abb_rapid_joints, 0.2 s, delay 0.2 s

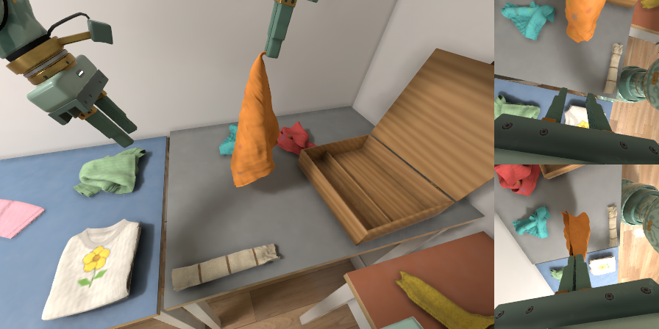R joints 135 30 -97 73 -99 123 96, 533 -157 399, 1 21 -98, -100 1 0, 1. L joints 111 39 -80 94 145 -106 2, 514 123 284, -1 -37 -93, -100 0 1, 34. Torso joints 266. Base. Head -14 46. Camera 175 -20 502, 68 -17 -72, -25 -97 0
T_ROB_R: MoveAbsJ [134.9,30.3,-97.0,73.5,-98.8,123.1,95.5], vmax, fine, tool0;
T_ROB_R: g_MoveTo 1.5;
T_ROB_L: MoveAbsJ [111.1,39.1,-80.4,94.0,145.3,-105.8,1.8], vmax, fine, tool0;
T_ROB_L: g_MoveTo 33.5;
Set_torso [266.1];
Set_base [0.0,0.0,0.0];
Set_head [-14.4,45.7];

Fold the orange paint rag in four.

T_ROB_R: MoveAbsJ [136.2,28.3,-99.6,71.7,-98.8,125.5,79.8], vmax, fine, tool0;
T_ROB_R: g_MoveTo 1.4;
T_ROB_L: MoveAbsJ [107.4,40.6,-78.3,95.8,142.6,-101.5,-0.8], vmax, fine, tool0;
Set_base [-0.1,0.1,0.0];
Set_head [-14.2,45.8];
